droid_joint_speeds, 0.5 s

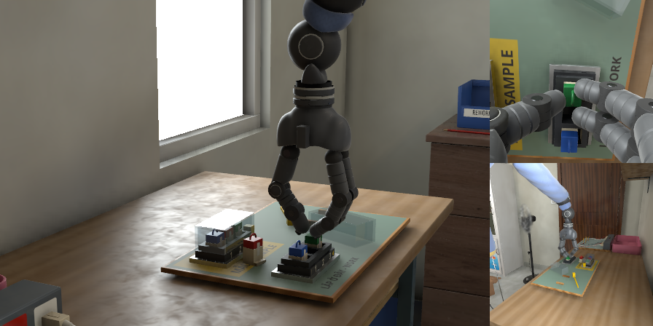R joints 113 -1 -112 94 -66 22 13, 687 210 76, -1 0 -100, -99 14 1, 7, tips 0 -17 176, 15 12 176, -15 12 176. Torso joints 545. Camera 448 1283 406, 30 -93 -21, -95 -31 0

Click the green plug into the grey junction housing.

[0.02, 0.01, 0.03, -0.01, -0.03, 0.03, 0.04, 0.88, 0.000, -0.003, 0.000, 0.000, 0.012, 0.004, 0.000, 0.013, 0.004, 0.000]
